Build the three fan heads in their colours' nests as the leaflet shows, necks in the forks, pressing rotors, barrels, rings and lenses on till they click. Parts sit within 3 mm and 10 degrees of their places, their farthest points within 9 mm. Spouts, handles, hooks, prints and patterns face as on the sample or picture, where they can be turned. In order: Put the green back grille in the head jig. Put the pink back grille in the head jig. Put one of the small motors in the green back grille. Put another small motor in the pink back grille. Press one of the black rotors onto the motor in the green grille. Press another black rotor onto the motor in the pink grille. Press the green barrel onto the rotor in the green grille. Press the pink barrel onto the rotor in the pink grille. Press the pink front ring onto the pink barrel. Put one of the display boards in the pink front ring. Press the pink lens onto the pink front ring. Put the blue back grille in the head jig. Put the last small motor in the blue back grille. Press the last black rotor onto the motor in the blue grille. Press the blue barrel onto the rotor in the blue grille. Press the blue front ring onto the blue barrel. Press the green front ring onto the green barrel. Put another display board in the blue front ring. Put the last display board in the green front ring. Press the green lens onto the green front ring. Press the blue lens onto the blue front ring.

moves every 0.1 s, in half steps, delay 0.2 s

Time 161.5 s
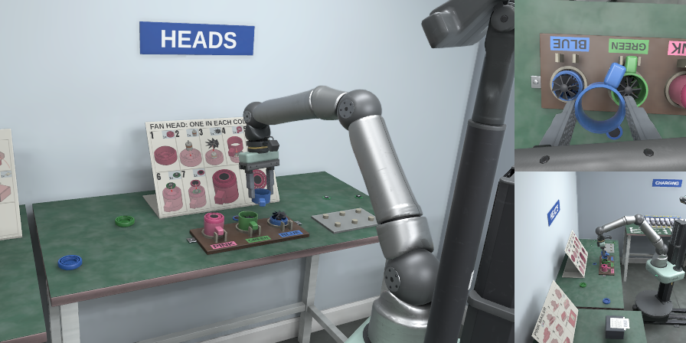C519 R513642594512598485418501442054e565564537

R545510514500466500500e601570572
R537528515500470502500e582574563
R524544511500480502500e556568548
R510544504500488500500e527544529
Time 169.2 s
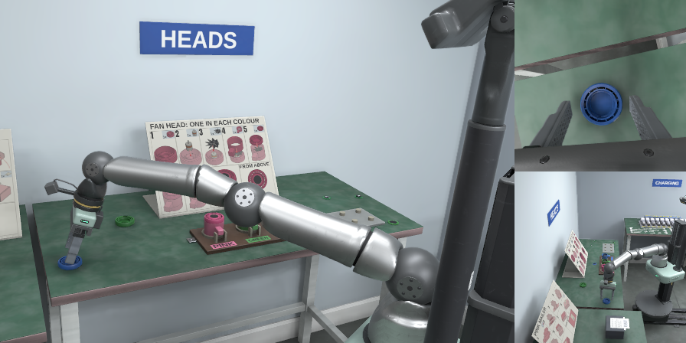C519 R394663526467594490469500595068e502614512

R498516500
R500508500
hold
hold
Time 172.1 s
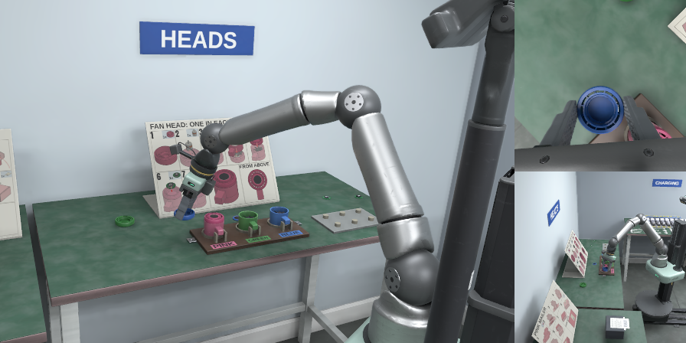C519 R464646565466593510528500596054e565558529

R592496551500522500500
R592496551500522498500
R592494551500522498500
R592494551500522500500
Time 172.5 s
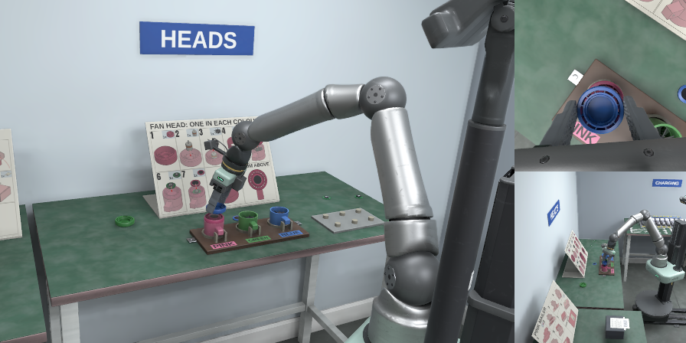C519 R482645575467593515542500591054e573554525

R592496551500522500500
R592498551500522500500e536492489
R590498551500522500500e534494493
R590502551500522498500e528496495
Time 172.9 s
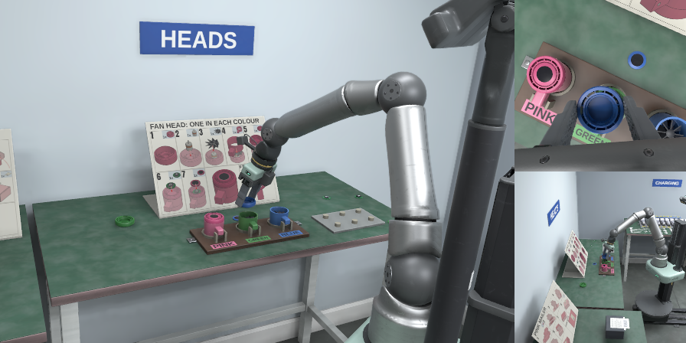C519 R502644586471593520556500583054e582551521

R576516541500518498500
R555528530500514500500
R531530517500508500500
R512524508
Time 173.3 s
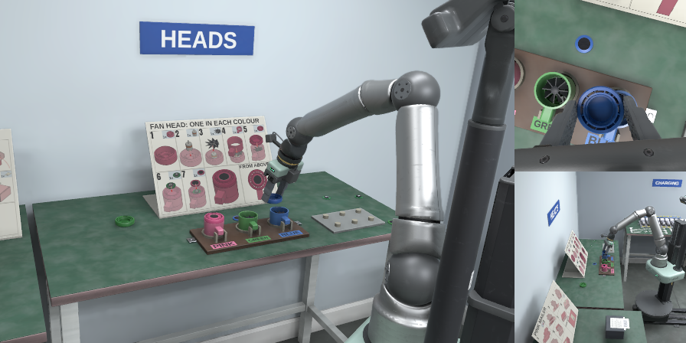C519 R521645597475594524569500573054e588550520

R504514502
hold
hold
R498506500500502500490
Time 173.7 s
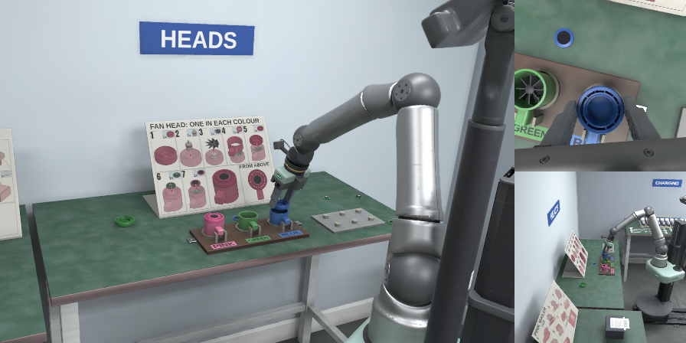C519 R526650599475594525571500570054e589551522

R498514500
R498516500
R500514500
R500516498
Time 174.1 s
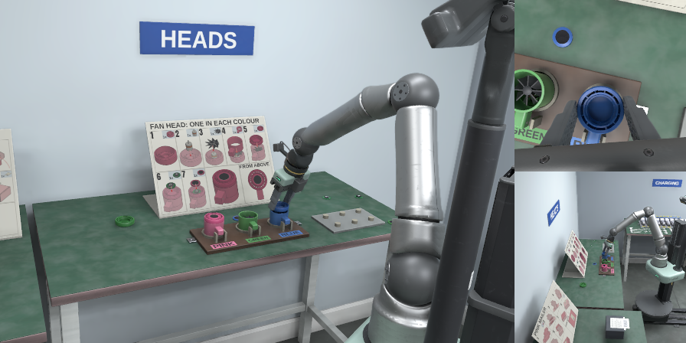C519 R525652599476594525572500570054e588551523

R500518498
R500524498
R500530498
hold
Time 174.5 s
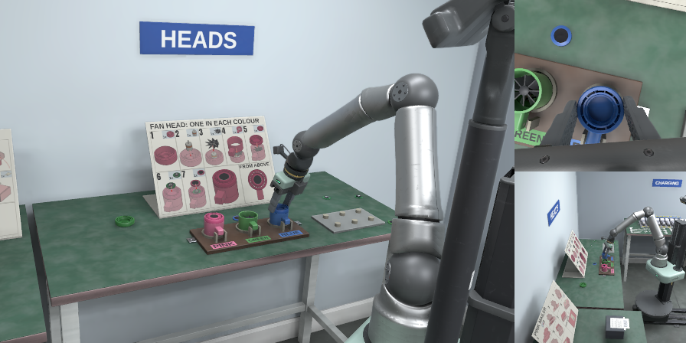C519 R525654599476593526572499569054e588552524

hold
R500516500
R500504500498500498514
R500500500
R498500500
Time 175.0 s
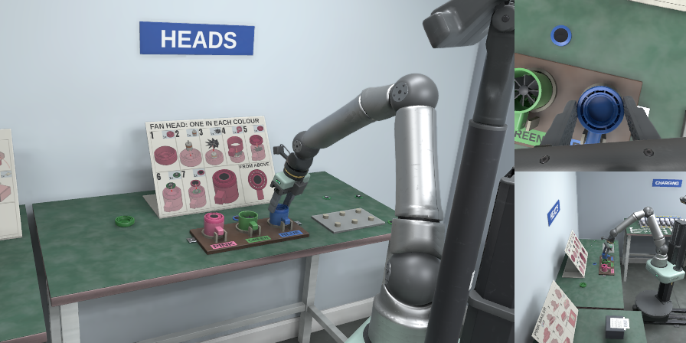C519 R525654599475593526572499570054e588552523

hold
R498496500
R492478498
R478462497500498500500
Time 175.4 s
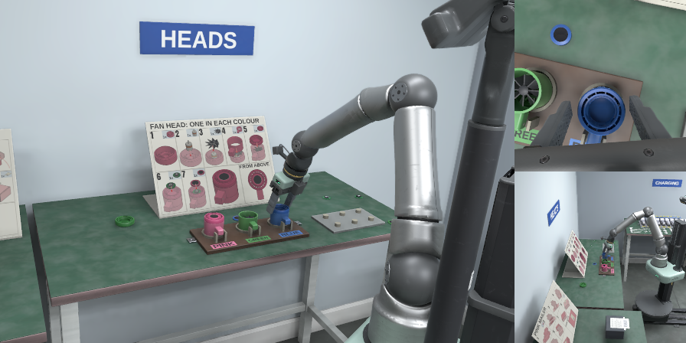C519 R525654599476594526572499570068e588552523

R446464492
R414476489498496500503
R395492486
R393504486498496498500
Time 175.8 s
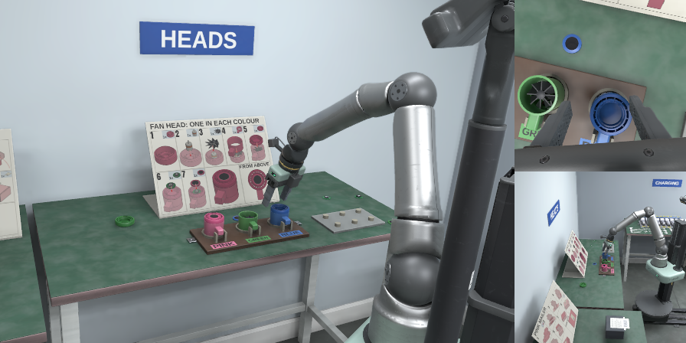C519 R517647598476594525571499570068e583552523

R389508486e445530536
R391508486500496500500
R393508486500494500500
R391508486
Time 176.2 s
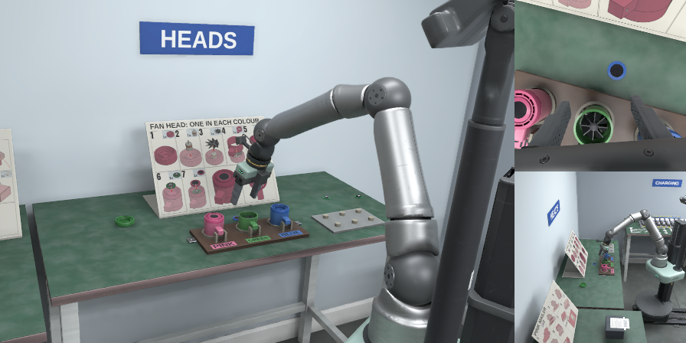C519 R493647595476594523569500572071e571558530

R391510486498496498500
R393508486
R393508486500496500500
R391508484500494500500
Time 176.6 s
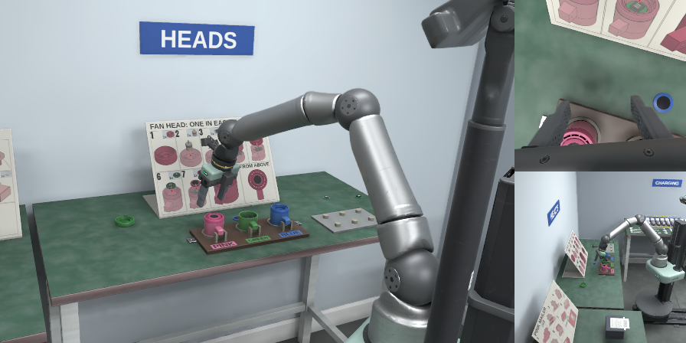C519 R469649591477595521566500575071e554567535

R391510486
R391510486500496500500
R393508486500494500500
R395510488500496500500
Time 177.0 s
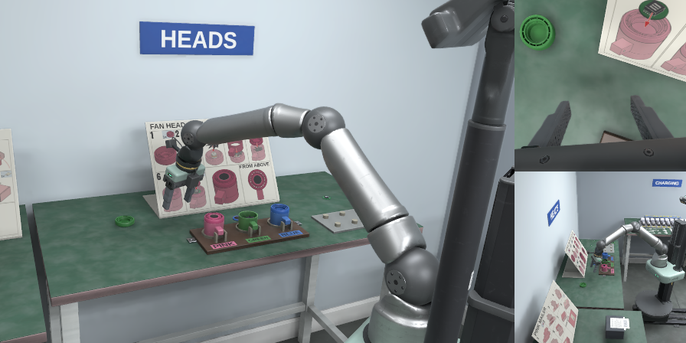C519 R445651588477595520564500577071e536581536

R414514489500498500500
R432518491500498500500
R456518498
R476520499
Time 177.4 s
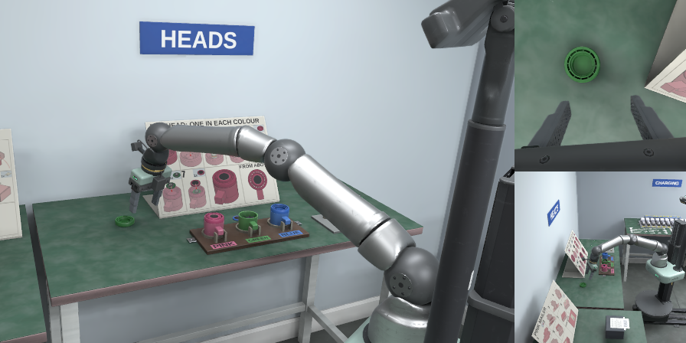C519 R426654585477596518562500579071e520598533

R492512502
hold
hold
hold
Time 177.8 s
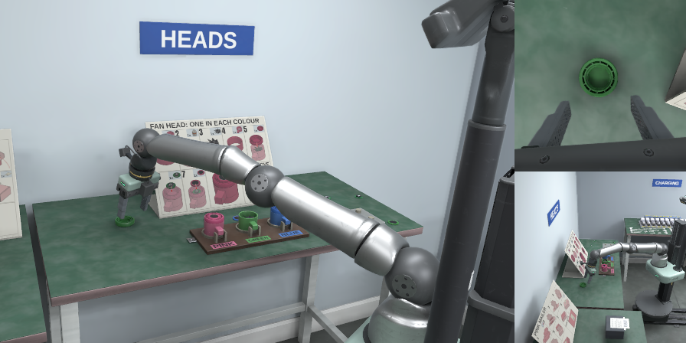C519 R420657584477596518561500579071e512611530

R488502510504498506500
R475508519508498512500
R467516525511500514500
R467520525513500516500
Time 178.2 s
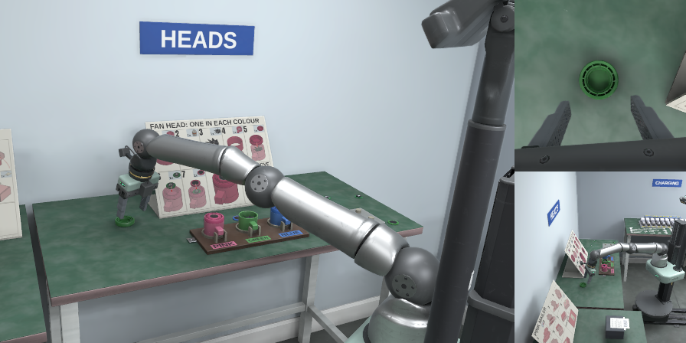C519 R418658585475595519561500579071e512611530

R477526515508500512500
R492524506
R496526502
R500518502
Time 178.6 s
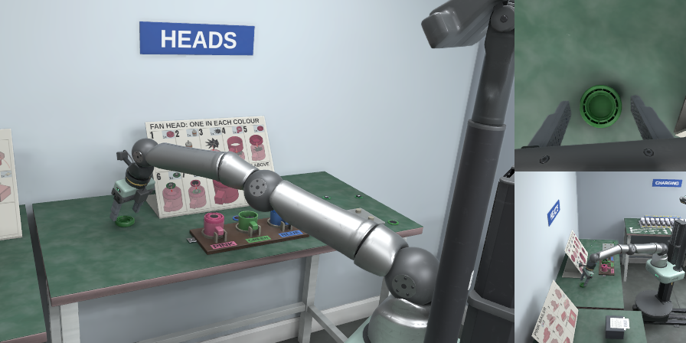C519 R412663590465590526561500579071e511614531

R500508500
R500502500
hold
R500500500500500500479
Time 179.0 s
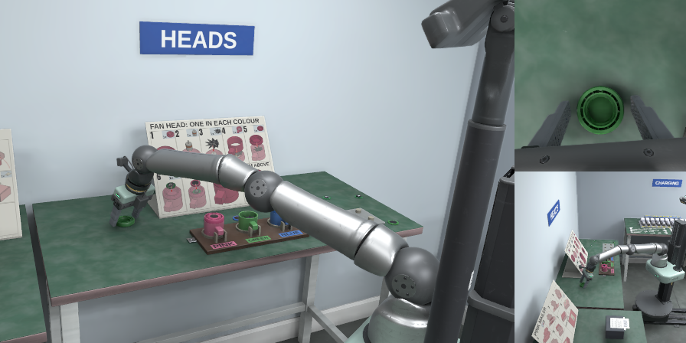C519 R412666590465590526561500579071e512615531

hold
hold
hold
R500490500
R502470500500500500495
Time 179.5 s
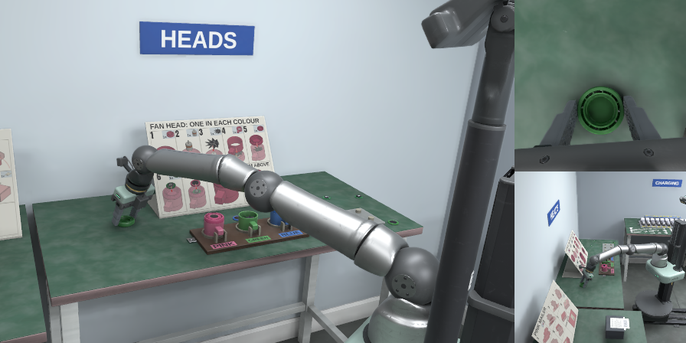C519 R412666590465590526561500579054e512615531

R510446498
R528426499500502500500
R548430500500506500500
R566452497500506500500e577390521
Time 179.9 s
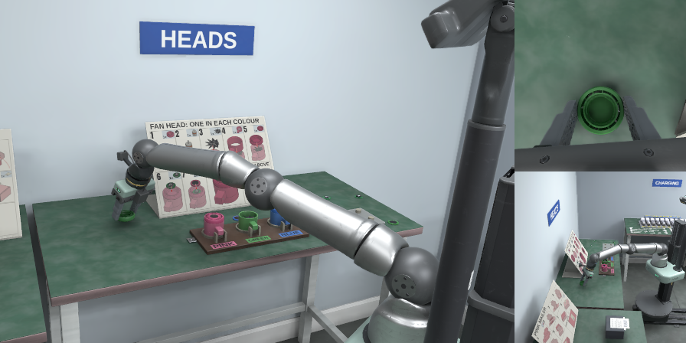C519 R413660590465590526561500579054e512611531

R580474497500506500500
R592486497500508500500
R600494494498510498500
R604498494498510498500
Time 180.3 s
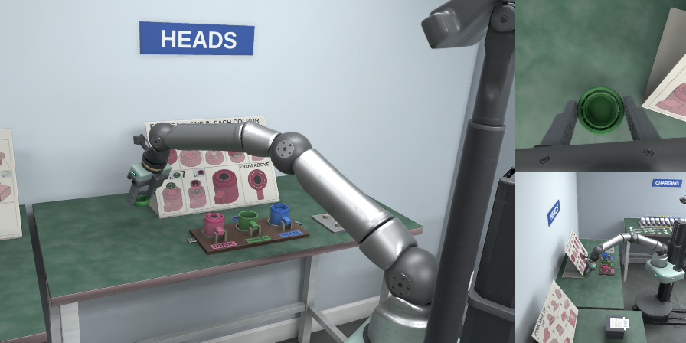C519 R426648590466590529564500576054e528588534

R604500496498510498500
R602498496500508498500
R602498496500508498500
R602498494498510500500
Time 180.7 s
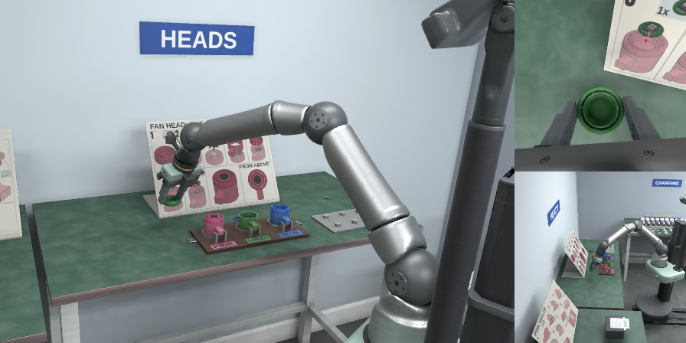C519 R449647589469590531570500571054e545570532

R602498496498510500500
R602496496500510498500
R600496496500510498500e559464470
R598498496498508500500
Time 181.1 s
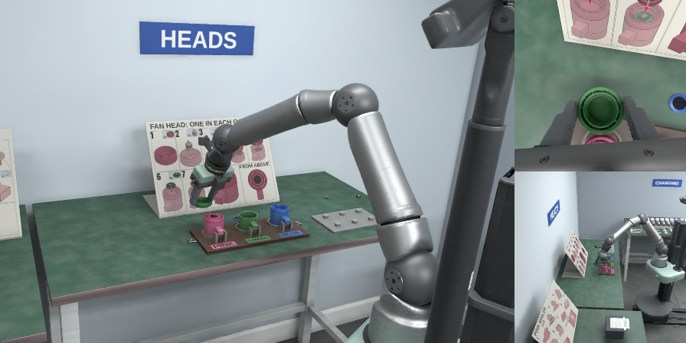C519 R472647588471590533575500566054e559558525

R596502498498508500500
R580508497500508500500
R560514498500506498500
R534518499
